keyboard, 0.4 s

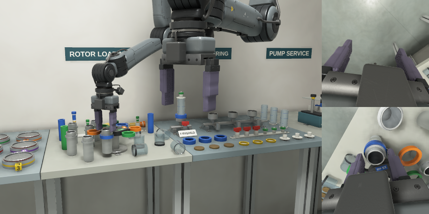R -210 275 1098, 0 100 0, -92 0 39, 50. L 52 93 576, 0 100 0, -72 0 69, 94. Base. Camera 394, 0 18 98, 100 0 0

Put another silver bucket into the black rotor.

R> a46 r26 w8 e6 z6
